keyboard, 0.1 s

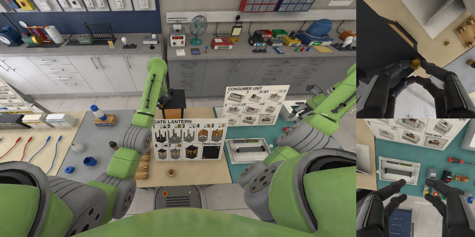R 589 480 322, 0 100 0, 97 0 23, 39, tips 18 -27 147, 18 28 146, -18 28 146, -18 -28 146. L -113 550 479, -9 99 8, -70 -1 -72, 16, tips 18 16 146, 18 -17 147, -18 -6 143, -18 5 143. Base. Head -2 56. Camera 792, 0 83 55, 100 0 0

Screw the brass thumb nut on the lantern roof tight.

L> d3 w1 e12 x15 thumb 0 1 1 index 0 -1 1 middle 0 -1 1 ring 0 0 1
